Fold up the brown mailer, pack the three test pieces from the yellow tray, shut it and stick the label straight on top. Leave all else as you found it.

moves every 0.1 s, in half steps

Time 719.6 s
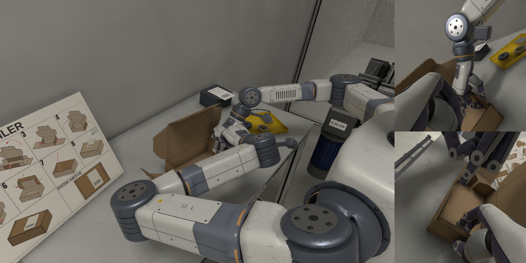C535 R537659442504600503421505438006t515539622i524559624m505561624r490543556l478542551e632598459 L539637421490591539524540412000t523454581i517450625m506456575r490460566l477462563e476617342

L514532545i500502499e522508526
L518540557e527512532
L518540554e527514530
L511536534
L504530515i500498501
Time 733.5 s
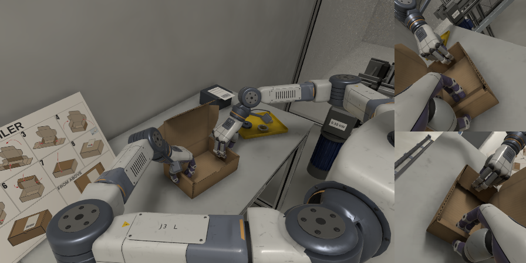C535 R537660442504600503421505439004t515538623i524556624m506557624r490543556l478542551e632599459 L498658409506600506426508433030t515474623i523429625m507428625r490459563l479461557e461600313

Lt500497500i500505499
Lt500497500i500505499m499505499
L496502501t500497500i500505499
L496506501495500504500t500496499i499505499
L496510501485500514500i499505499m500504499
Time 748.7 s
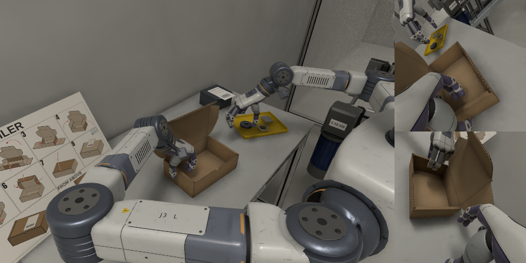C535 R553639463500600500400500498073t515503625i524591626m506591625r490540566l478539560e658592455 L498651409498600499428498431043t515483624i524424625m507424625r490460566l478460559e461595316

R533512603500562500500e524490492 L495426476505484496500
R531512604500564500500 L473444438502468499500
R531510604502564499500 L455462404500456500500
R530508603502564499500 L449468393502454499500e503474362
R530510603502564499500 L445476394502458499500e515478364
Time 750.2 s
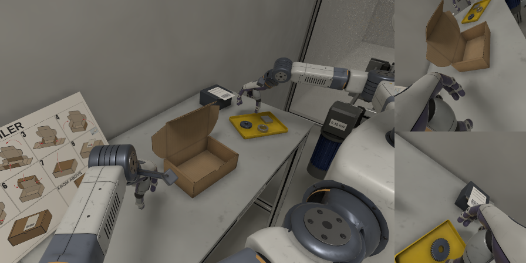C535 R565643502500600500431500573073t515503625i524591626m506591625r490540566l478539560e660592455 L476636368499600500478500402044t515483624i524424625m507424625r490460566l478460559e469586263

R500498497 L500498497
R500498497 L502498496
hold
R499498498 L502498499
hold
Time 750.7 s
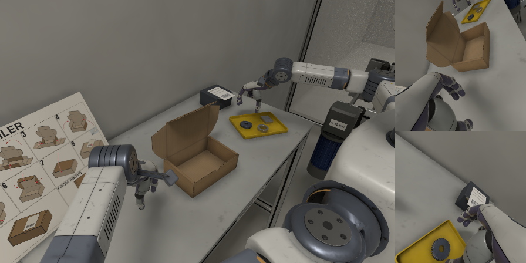C535 R565643502500600500431500573073t515503625i524591626m506591625r490540566l478539560e660591455 L476635367499600500478500402044t515483624i524424625m507424625r490460566l478460559e469586262

hold
hold
R502500503
R505502504497502500500
hold
R501502502
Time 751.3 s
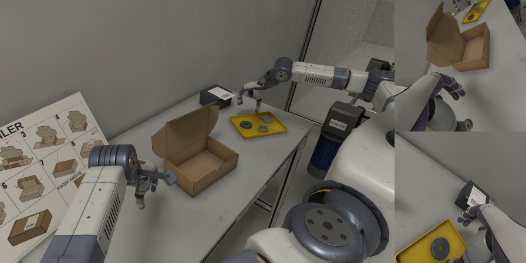C535 R566643502500600499432501573073t515503625i524591626m506591625r490540566l478539560e660591455 L476635368499600500478500402044t515483624i524424625m507424625r490460566l478460559e469586263

hold
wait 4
R501502502
hold
hold
hold
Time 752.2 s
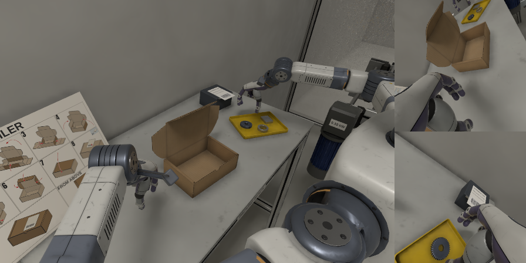C535 R566643503500600499432501573073t515503625i524591626m506591625r490540566l478539560e660592455 L476635368499600500478500402044t515483624i524424625m507424625r490460566l478460559e469586263

R504530502t500499500i500501500m500501500
R508558501
R510574500
R508570501
R506560501
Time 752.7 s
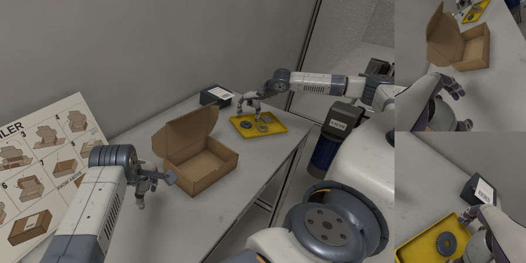C535 R567656503500600499432501573075t515502625i524592626m506592625r490540566l478539560e660595454 L476635368499600500478500402044t515483624i524424625m507424625r490460566l478460559e469586263

R503546500
R502538499
R502536499e496504501
R500524500
hold
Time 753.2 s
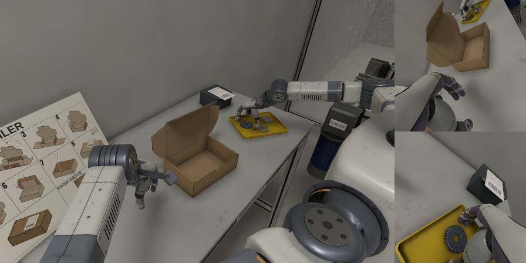C535 R568665503500600499432501573075t515502625i524592626m506591625r490540566l478539560e659598454 L476635368499600500478500402044t515483624i524424625m507424625r490460566l478460559e469586263

hold
hold
Rt500505500i500495500m500494501
Rt500511500i500489500m500488501
Rt500511500i500489500m500488500
Rt500510500i500489500m500488500
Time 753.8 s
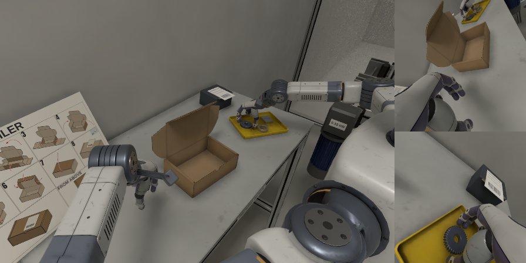C535 R568665503500600500432500573057t515511625i524582626m506583625r490540566l478539560e659598454 L476635367499600500478500402044t515483624i524424625m507424625r490460566l478460559e469586262

Rt500510500i500490500m500489500
Rt500509500i500495500m500495500
Rt501504499i500498499m500498499
Rt501515498i499494499m500494498r500500498l501500498
Rt502525495i499488498m500488497r500500497
Rt502527494i498486498m500487497r500500497l501500497
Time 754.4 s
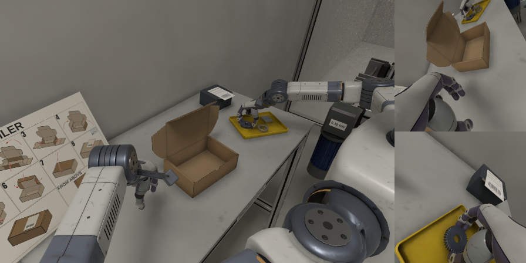C535 R568665503500600499432500573047t515516624i524578625m506577625r490540564l479539558e659598454 L476635367499600500478500402044t515483624i524424625m507424625r490460566l478460559e469586263

R500500500t502529493i498483497m499484496r500500497l501500497
R500476500r500500497
R500450497r500500497l500500498
R498428481m500485496r500500497l500500498
R496424455
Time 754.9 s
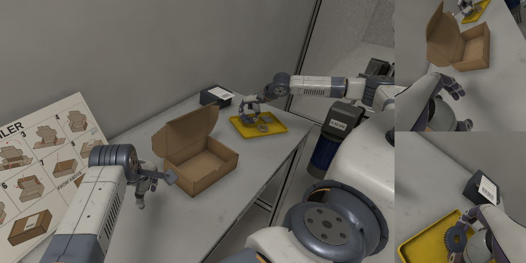C535 R568656500500600499432501573046t515516625i523577625m506576625r490540560l479539554e661595454 L476635368499600500478500402044t515483624i524424625m507424625r490460566l478460559e469586263

R491424422r500501497l500501498
R489432396
R482450376
R474468369r499501499l500501499e495490504
R464482367e474496512
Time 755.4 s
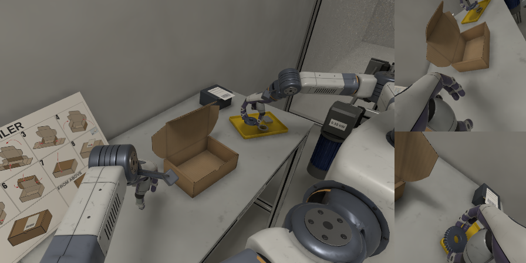C535 R563643473500600500432500573046t515516625i523577625m506576625r490541557l478541552e664592453 L476635368499600500478500402044t515483624i524424625m507424625r490460566l478460559e469586263

R457490367e449502519
R439496376r500501499l500501499e420508527
R420502387
R406504398
R399504406
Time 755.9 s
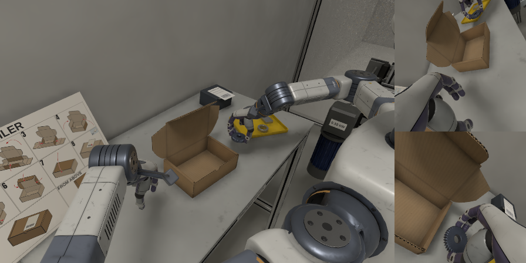C535 R545642444500600499432500573046t515516625i524577625m506576625r490542556l478542551e643594459 L476635368499600500478500402044t515483624i524424625m507424625r490460566l478460559e469586263

R400504410
R405504414e358508492
R413504425
R421502435
R425506441
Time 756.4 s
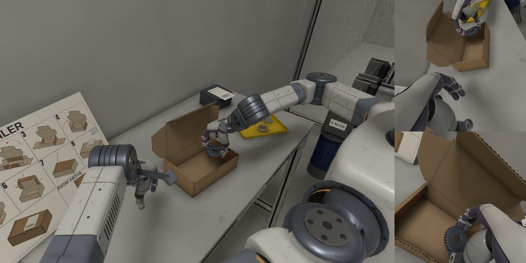C535 R523644425500600499432501573046t515516625i524577625m506576625r490542556l478542551e610597457 L476635368499600500478500402044t515483624i524424625m507424625r490460566l478460559e469586263

R428504444
R427504443e412502466
R432502446
R455502464
R482500483
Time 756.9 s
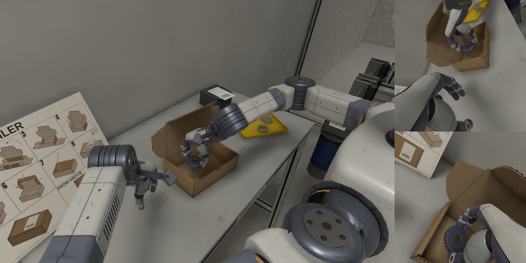C535 R508645413501600499432501573046t515516625i524577625m506576625r490542556l478542551e590599449 L476635367499600500478500402044t515483624i524424625m507424625r490460566l478460559e469586263

Rt501529493r500501500
hold
hold
hold
R495526504
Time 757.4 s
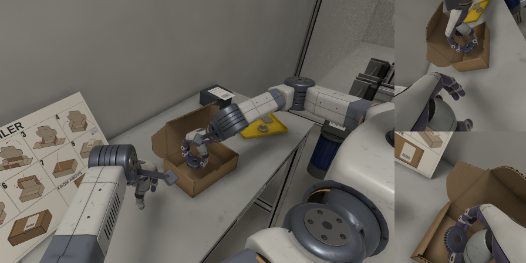C535 R508645413500600499432501573046t514516625i524576625m506576625r490543556l478542551e590599449 L476635368499600500478500402044t515483624i524424625m507424625r490460566l478460559e469586263

R492554509
R493568510
R493562510
R495550506e502520496
R495542504e499514496
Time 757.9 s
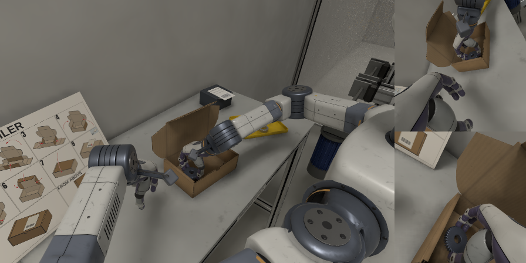C535 R506660416500600499432501573046t514516625i524576625m506576625r490543556l478542551e590606448 L476635368499600500478500402044t515483624i524424625m507424625r490460566l478460559e469586263

R497536502
R498534501
R498522501
hold
hold
hold
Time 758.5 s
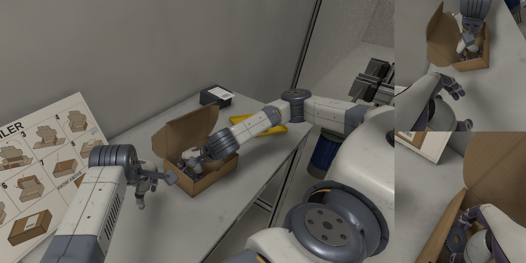C535 R505665416500600499432501573046t514515624i524576625m506576625r490543556l478542551e590609447 L476635368499600500478500402044t515483624i524424625m507424625r490460566l478460559e469586263

Rt501523495i499489498m500489497
Rt500508499i500496499m500496499
Rt500499500i500501500m500501500
Rt500497500i500503500m500503500
Rt500496500i500505500m500505500
R500502500t501495500i500508500m500508500r500499502l501498502
Rt501497500i500505500m500508500r500498506l500499503
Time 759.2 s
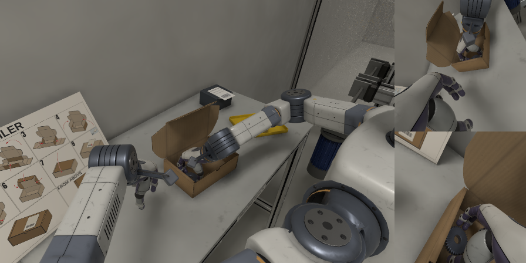C535 R505665416500600499432501573059t514509625i524584625m506582625r490542557l478541552e590609447 L476635368499600500478500402044t515483624i524424625m507424625r490460566l478460559e469586263

Rt501499500i500502500m501506500r500500505l501498506
R500496500m501504500r500499503
R503464498t500501500i500499500r500500502l500500503
R508428494m500499501r500500502l500500502
R521404492m500497500r500500502l500500502e505448516
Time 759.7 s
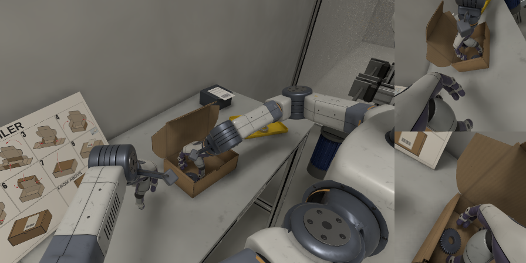C535 R507656415500600499432501573061t515510625i524584625m507586625r490541563l478540558e590606448 L476635368499600500478500402044t515483624i524424625m507424625r490460566l478460559e469586263

R539404495r500500502
R565430526m500498500r500500502
R586460560r500500502
R601484587r500499501e628480546
R607490595r500499501
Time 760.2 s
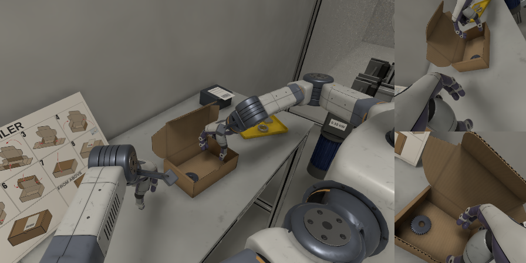C535 R526643427500600499432500573059t515510625i524583625m507584625r490541566l478539559e607598456 L476635368499600500478500402044t515483624i524424625m507424625r490460566l478460559e469586262

R608492596
R606494593
R606496593e650482497
R605496596502498499500e652476485
R600496600502490499500e647476472
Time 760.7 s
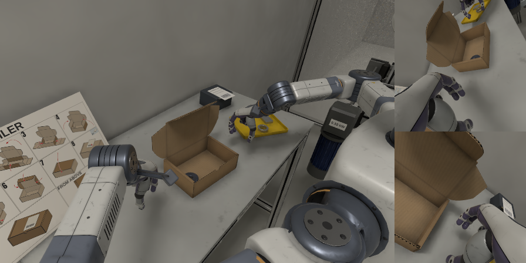C535 R552642451500600500431500572059t515510625i524583625m507584625r490540566l478539559e646594458 L476635368499600500478500402044t515483624i524424625m507424625r490460566l478460559e469586262

R596498603500478500500
R586500608499464498500
R579504611500452500500
R572504611501448502500
R570504610501448502500
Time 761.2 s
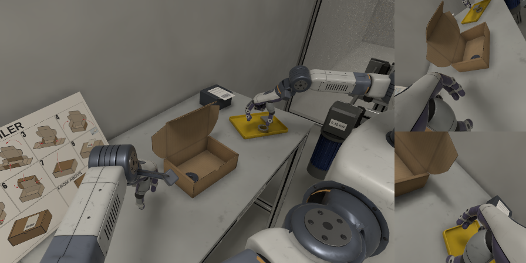C535 R573643478501600499410501544059t515510625i524583625m507584625r490540566l478539559e673590448 L476635368499600501478500402044t515483624i524424625m507424625r490460566l478460559e469586262

R570502605500448500500
R570502605500446500500
R559502588501454502500
R532502549501474502500
hold
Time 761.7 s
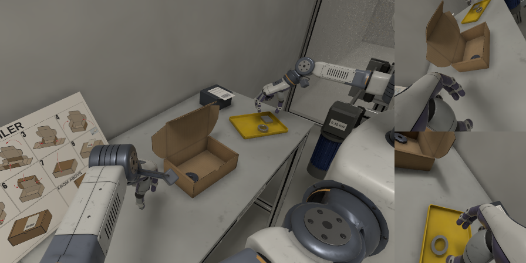C535 R586643497500600499401500512059t515510625i524583625m507584625r490540566l478539559e675591447 L476635368499600500478500402044t515483624i524424625m507424625r490460566l478460559e469586262

hold
R499498498500500500500
hold
hold
hold
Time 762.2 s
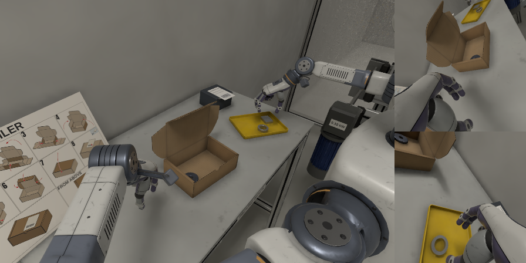C535 R586643497500600499401500512059t515510625i524583625m507584625r490540566l478539559e674591448 L476635368499600500478500402044t515483624i524424625m507424625r490460566l478460559e469586263

hold
R500540500t500493500i500507500m500507500
R500578503e494512502
R501592502t500495500e489514506
R500578503
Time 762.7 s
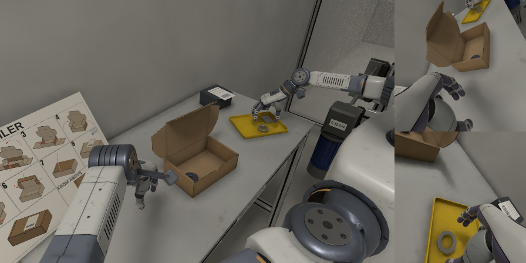C535 R586656498500600499401500512072t515504625i524590625m507590625r490540566l478539559e673592448 L476635368499600500478500402044t515483624i524424625m507424625r490460566l478460559e469586262

R500566500
R500552497
R500530500
R501512502
hold
hold
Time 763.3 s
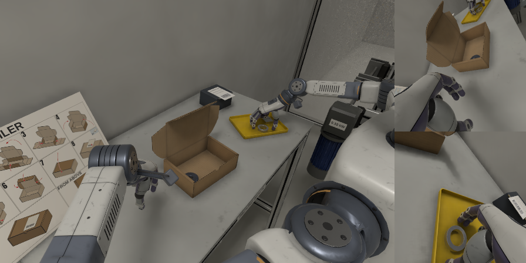C535 R586665497500600499401500512072t515503625i524590625m507590625r490540566l478539559e671596449 L476635367499600500478500402044t515483624i524424625m507424625r490460566l478460559e469586263

Rt500511500i500488500m499488500
hold
Rt500510500i500488500m500488500
Rt500510500i500489500m500488500
Rt500509500i500495500m500495500
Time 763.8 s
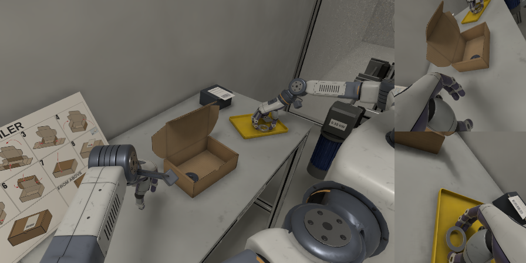C535 R586665498500600499401500512043t515516625i524575626m506574625r490540566l478539559e672596449 L476635367499600500478500402044t515483624i524424625m507424625r490460566l478460559e469586262

Rt500508500i500501500m500495500
Rt501503499i499496499
Rt501513497i499490498m500493498r500500498l501500498
Rt502524494i498484497m500488496r500500497
Rt502528493i499485497m500488496r500500497l501500497
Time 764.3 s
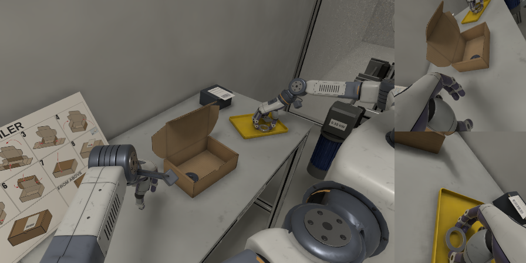C535 R586665498500600499401500512040t515518624i524573625m506571625r490540564l479540557e671596449 L476635367499600500478500402044t515483624i524424625m507424625r490460566l478460559e469586263

R500488500t503529492i498484496m499487496r500500497
R500460500r500500497l500500498
R493436498500508500500t502525494i498485497m500489497r500500497l500500498
R487432490500520500500t502520496i499488498m500491498r500500497l500500498
R480442480500536500500t502523494i499486497m500490497r500500497l500501498
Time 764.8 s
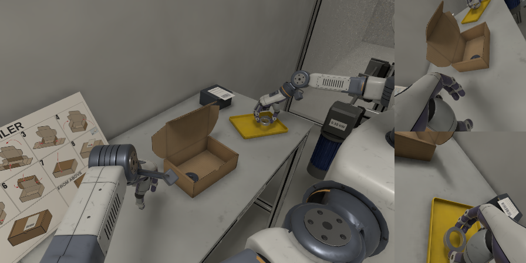C535 R584654496500600499402500521039t515518624i524573625m506572625r490540560l479540554e673593448 L476635368499600500478500402044t515483624i524424625m507424625r490460566l478460559e469586263

R471452472500552500500t502525494i499485497m500489497l500501498
R465460467502564499500t502527493i498484496m500488496r500501498l500501498
R461462465500568500500l500501498
R458464454500562500500t502526494i498485497
R452470436500548500500r499501499l500501499e469490519
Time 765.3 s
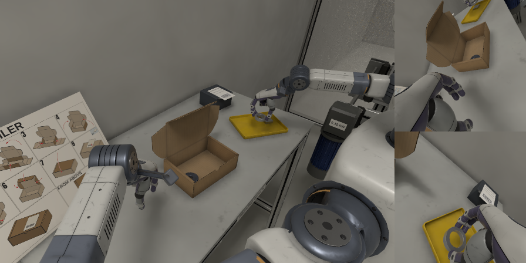C535 R575644487500600499425501566039t514518624i524573626m506571625r491541557l478541551e674590448 L476635368499600500478500402044t515483624i524424625m507424625r490460566l478460559e469586263

R444480412500530500500e461494522
R438486391500514500500t502525494r499501499
R433494375t502524495i498486497m500490497r500502499
R428496371t502523495i498487497
R418498379t502522495
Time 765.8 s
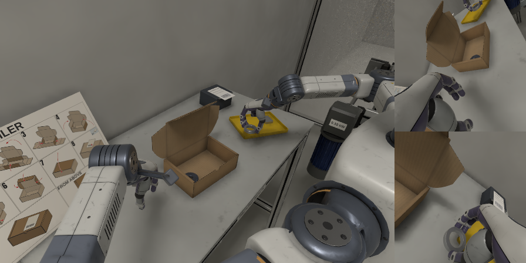C535 R559642458500600500432500573039t514518624i524573626m507571625r490543556l478542551e661591454 L476635368499600500478500402044t515483624i524424625m507424625r490460566l478460559e469586263

R405500391e374512535
R394504397e353512528
R391504402t503523495i499487497e344510515
R393506408t503524495i499486497e348514502
R403506421e364512490
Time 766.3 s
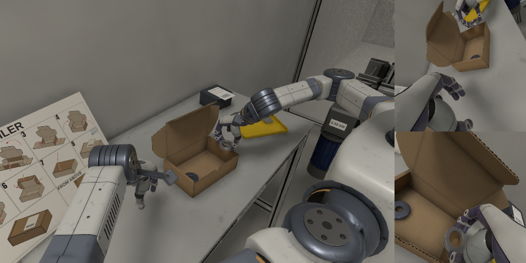C535 R533643434501600499431501573039t515518624i524573626m507571625r490543556l478542551e625594460 L476635368499600500478500402044t515483624i524424625m507424625r490460566l478460559e469586263

R411508432e380514480
R418508441e394510475
R437508457i498487497m499490497e424506479
R468504477
hold
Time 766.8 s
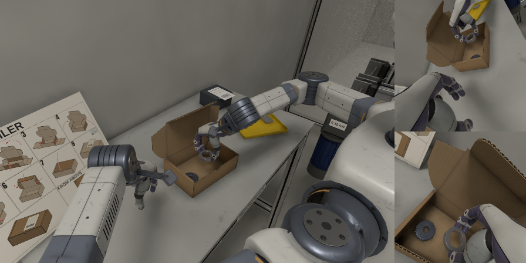C535 R518645423501600499432501573039t515518624i524573626m506571625r490543556l478542551e602596455 L476635367499600500478500402044t515483624i524424625m507424625r490460566l478460559e469586263

hold
hold
R495526504
R490554507
R492568509
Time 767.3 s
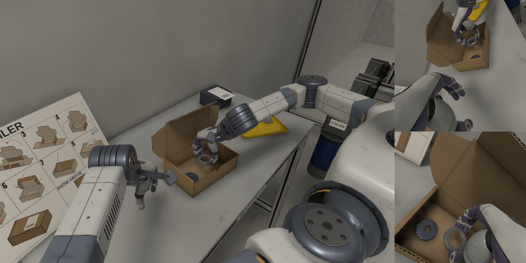C535 R517651424501600499431501573039t515518624i524573626m506571625r490543556l478542551e602599454 L476635367499600500478500402044t515483624i524424625m507424625r490460566l478460559e469586263

R493562510
R495550506
R497542502e499518496
R497538502e499514496
R497536502e500512497
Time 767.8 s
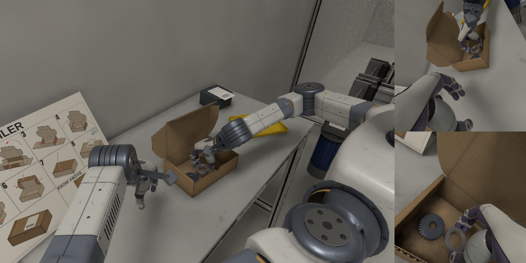C535 R516663425501600499431501573039t515518624i524573626m506571625r490543556l478542551e603606453 L476635368499600500478500402044t515483624i524424625m507424625r490460566l478460559e469586263

R500524503
hold
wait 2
R500502500t501518496i499490498m500493498
Rt500506499i500497499m500497499
Rt500499500i500501500m500501500
